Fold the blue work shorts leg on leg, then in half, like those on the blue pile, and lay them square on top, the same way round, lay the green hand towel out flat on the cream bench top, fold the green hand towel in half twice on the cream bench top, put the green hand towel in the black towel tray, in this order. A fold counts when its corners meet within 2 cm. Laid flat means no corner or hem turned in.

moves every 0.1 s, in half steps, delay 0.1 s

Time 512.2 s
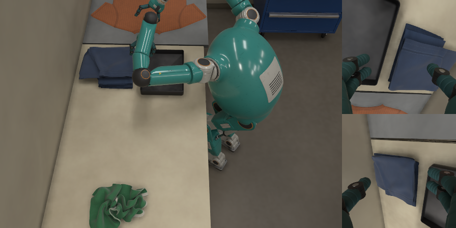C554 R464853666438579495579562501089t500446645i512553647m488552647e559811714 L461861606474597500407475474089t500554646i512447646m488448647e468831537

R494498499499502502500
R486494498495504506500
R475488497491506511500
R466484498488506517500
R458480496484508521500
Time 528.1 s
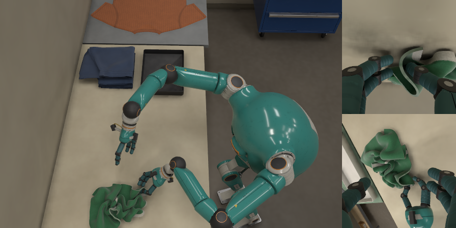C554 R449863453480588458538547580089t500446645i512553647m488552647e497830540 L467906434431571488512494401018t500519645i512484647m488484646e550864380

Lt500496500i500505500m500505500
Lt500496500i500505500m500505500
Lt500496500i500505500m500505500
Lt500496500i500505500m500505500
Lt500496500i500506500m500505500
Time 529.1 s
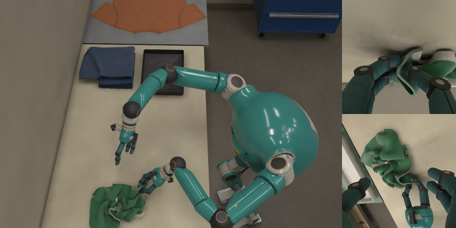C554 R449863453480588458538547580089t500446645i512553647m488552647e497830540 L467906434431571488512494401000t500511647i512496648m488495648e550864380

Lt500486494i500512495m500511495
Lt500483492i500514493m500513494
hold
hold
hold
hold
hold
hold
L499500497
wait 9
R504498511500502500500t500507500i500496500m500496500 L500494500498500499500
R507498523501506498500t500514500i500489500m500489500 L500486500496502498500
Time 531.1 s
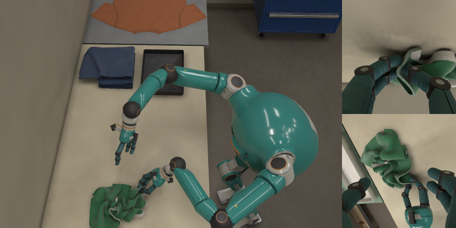C554 R449863453480588458538547580089t500446645i512553647m488552647e497830540 L467906434431571487512494401000t500511646i512496648m488495648e550864380

R510496535499510497500t500513500 L500478500496504498500e498476499
R512494545499512497500t500508500i500489500m500489500 L500470500495506498500
R516494556500516496500t500503500i500496500m500496500 L499462502492508499500
R519494564501518494500t500502500i500496500m500496500 L499456502492508499500
R520494566501520494500t500503500i500492499m500492499 L500450500490508498500
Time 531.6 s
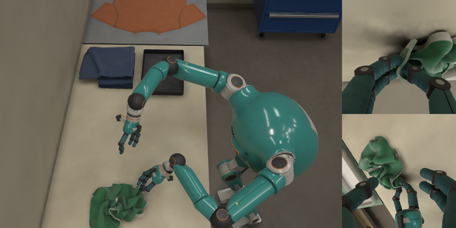C554 R453862465477589460549546574064t500459646i512540647m488540647e498829552 L467898434431571487506488401000t500511646i512496648m488495648e550858380

R523494565499522493500t500502500i500498500m500498500 L499446502490510498500
R523494561499524493500t500509499i500493499m500493499 L499444502490512498500
R521496551499524493500t500499500i500502500m500502500 L499442502488512497500
R520498542498522495500t500499500 L498442504487514494500e495456511
R518500537497522497500 L498444505484516491500e497450512
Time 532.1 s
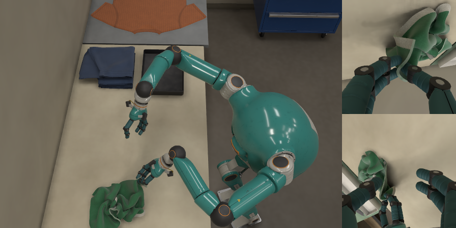C554 R458861482474590464566544561054t500464645i512535646m488535646e503827568 L467882435432572487495478402000t500510646i512496648m488496647e549850381

R517500534495522496500t500498500 L498444505485516489500
R519500531495522496500 L495444506485516489500
R518502528495522496500 L493446506485516489500
R517500525495522496500 L491442505485516489500
R516498523495522496500 L490442507485518489500
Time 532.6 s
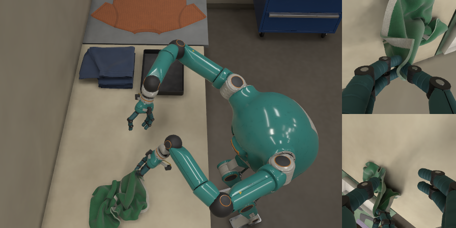C554 R463861491470589466579544543059t500461645i512538647m488537647e508827577 L466867436437577487478466409000t500510646i512496648m488496647e548838386

R516498523495522496500 L492444507485518489500
R516500518495522498500 L490444507484516491500
R513500515495522498500 L490442507484516491500
R513500510495520498500 L490444507485516493500
R512500508493520497500 L492446507485516500500
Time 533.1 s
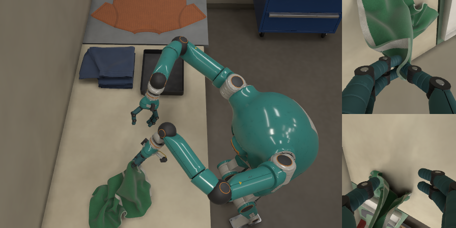C554 R467861496465588468587543523059t500461645i512538647m488537647e511826583 L464851438443581485459457419000t500510646i512496648m488496647e545828394

R513500506493518497500 L492446507484516506500
R514502504492514499500 L490446508484516510500
R511502505493514501500e512494512 L490448508483516512500
R509502504494514499500 L490450508483514512500
R509502504492514499500 L490448508485514513500
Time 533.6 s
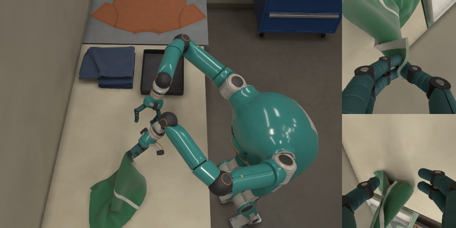C554 R471861497461586468590543506059t500461645i512538647m488537647e514826586 L461837440436575483452443434000t500510646i512497648m488496647e546821399

R509504504491514500500 L487448509485516513500
R509504504491514500500 L487450509485516513500
R510504502492514499500 L489450510485516513500
R508504501494514499500 L489448510485516513500
R508504501493514501500 L487448509483516512500
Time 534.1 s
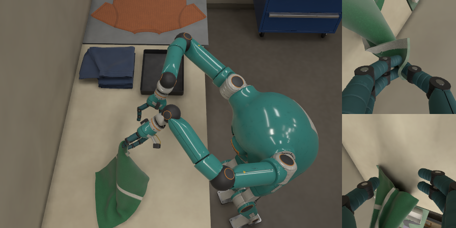C554 R473862498457584466590542490059t500461645i512538647m488537647e516826589 L457822443425564483451429450000t500510646i512497647m488496647e547815402

R508504501491514500500 L487446509483516512500
R510504502492514499500 L489446510485516513500
R510504502492514499500 L489444510485516513500
R509504500491514500500 L490444508485514513500
R509504500491516500500 L491440509486512516500
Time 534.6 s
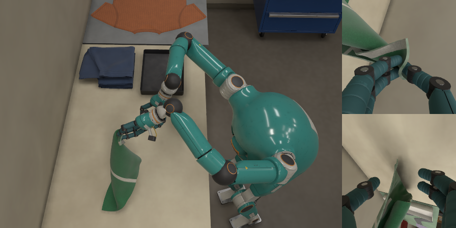C554 R475863499453581466588540474059t500461645i512538647m488537647e517827591 L454807446416552486453417469000t500510646i512497647m488497647e549811405

R511504500487516499500 L491440509486508520500e512478508
R511504500485516500500 L490438508487506523500
R510504502487516501500 L491436509488506521500
R509506500487516499500 L491436509486506520500
R509506500486518498500 L491436509486506520500
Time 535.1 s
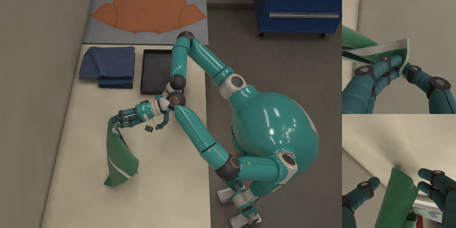C554 R478864499447577464583536456059t500461645i512538647m488537647e519827593 L451789448407534487468407484000t500510646i512497647m488497647e551805408

R509504500486518498500 L491434509488508521500
R511504500487516499500 L492432507488506521500
R509506500489514500500 L495440506489506519500
R506504501489510500500 L494450508490506517500
R504502500491508500500 L496462505492504512500
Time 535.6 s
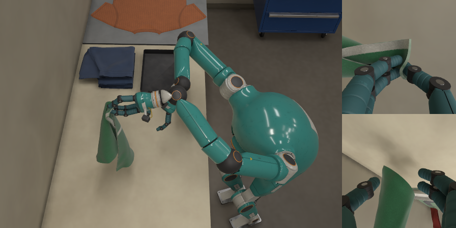C554 R480866499443573463575528440059t500461645i512538647m488538647e520828594 L449771450402515490485401496000t500510646i512497647m488497647e553802412

R504502500496506500500 L497474503496502509500
L497486501
R500500500 L500496500499500502500
hold
hold
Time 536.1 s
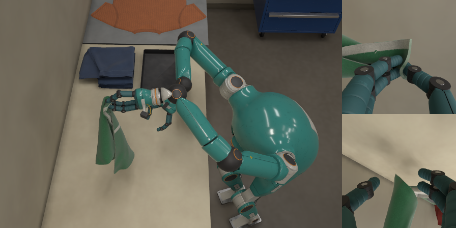C554 R481866499442572463573526437059t500461645i512538647m488537647e520828595 L448766451401510491490400499000t500510646i512497647m488497647e553801414

hold
hold
hold
hold
hold
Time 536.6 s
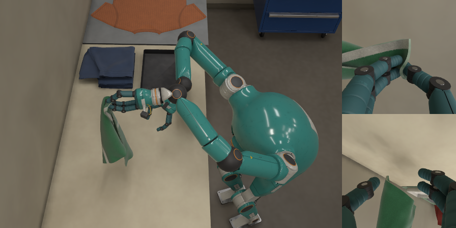C554 R481866499442572463573526437059t500461645i512538647m488537647e520828595 L448766451401510491490400499000t500510646i512497647m488497647e553801414

hold
hold
hold
hold
hold
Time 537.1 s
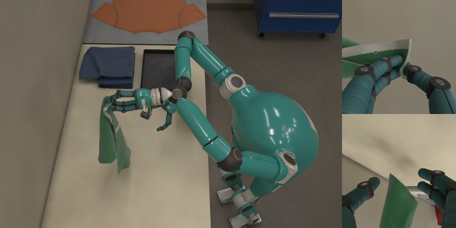C554 R481866499442572463573526437059t500461645i512538647m488537647e520828595 L448766451401510491490400499000t500510646i512497647m488497647e553801414

hold
hold
hold
hold
hold
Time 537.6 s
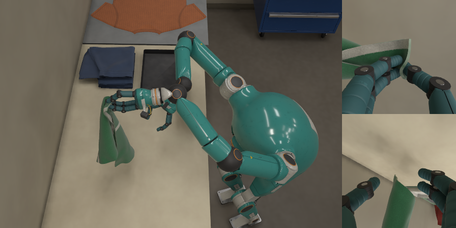C554 R481866499442572463573526437059t500461645i512538647m488537647e520828595 L448766451401510491490400499000t500510646i512497647m488497647e553801414

hold
hold
hold
hold
hold
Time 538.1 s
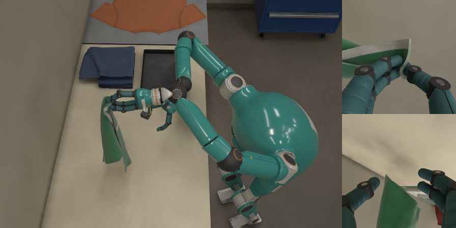C554 R481866499442572463573526437059t500461645i512538647m488538647e520828595 L448766451401510491490400499000t500510646i512497647m488497647e553801414

hold
hold
hold
hold
hold
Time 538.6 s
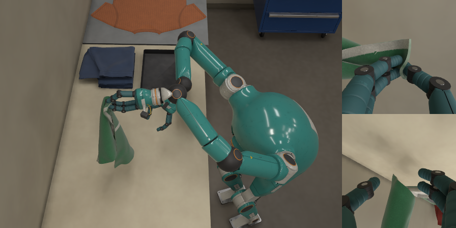C554 R481866499442572463573526437059t500461645i512538647m488537647e520828595 L448766451401510491490400499000t500510646i512497647m488497647e553801414

hold
hold
hold
hold
hold
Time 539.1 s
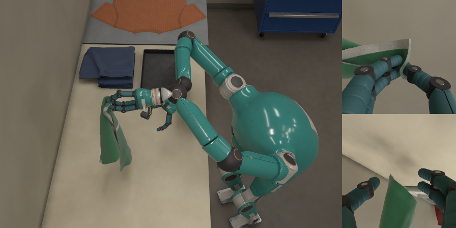C554 R481866499442572463573526437059t500461645i512538647m488537647e520828595 L448766451401510491490400499000t500510646i512497647m488497647e553801414

hold
hold
hold
hold
hold
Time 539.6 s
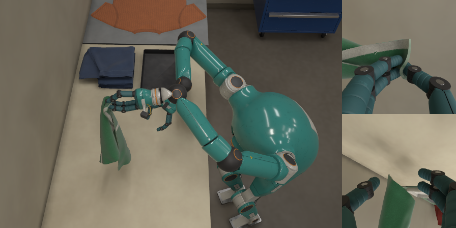C554 R481866499442572463573526437059t500461645i512538647m488537647e520828595 L448766451401510491490400499000t500510646i512497647m488497647e553801414

hold
hold
hold
hold
hold
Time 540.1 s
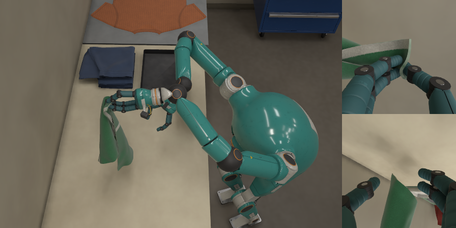C554 R481866499442572463573526437059t500461645i512538647m488537647e520828595 L448766451401510491490400499000t500510646i512497647m488497647e553801414

hold
hold
hold
hold
hold
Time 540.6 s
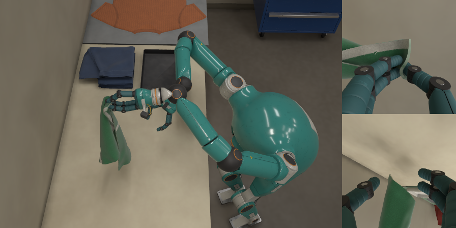C554 R481866499442572463573526437059t500461645i512538647m488537647e520828595 L448766451401510491490400499000t500510646i512497647m488497647e553801414

hold
hold
hold
hold
hold
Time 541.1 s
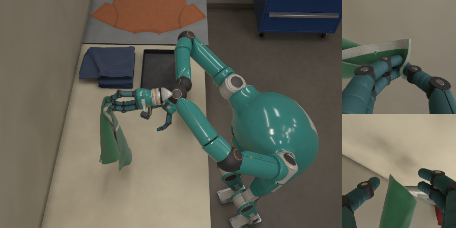C554 R481866499442572463573526437059t500461645i512538647m488537647e520828595 L448766451401510491490400499000t500510646i512497647m488497647e553801414

hold
hold
hold
hold
hold
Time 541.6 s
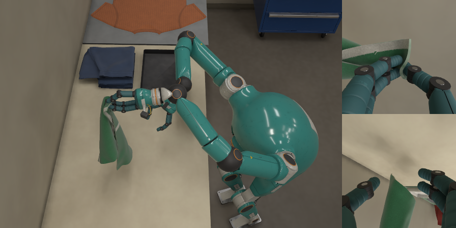C554 R481866499442572463573526437059t500461645i512538647m488537647e520828595 L448766451401510491490400499000t500510646i512497647m488497647e553801414

hold
hold
hold
hold
hold
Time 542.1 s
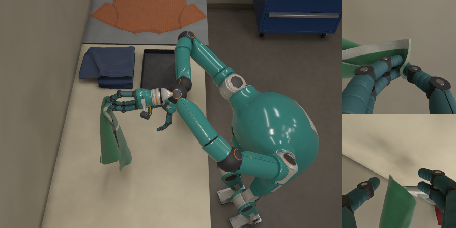C554 R481866499442572463573526437059t500461645i512538647m488537647e520828595 L448766451401510491490400499000t500510646i512497647m488497647e553801414

hold
hold
hold
hold
hold
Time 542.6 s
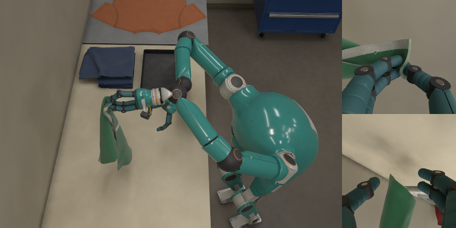C554 R481866499442572463573526437059t500461645i512538647m488537647e520828595 L448766451401510491490400499000t500510646i512497647m488497647e553801414

hold
hold
hold
hold
hold
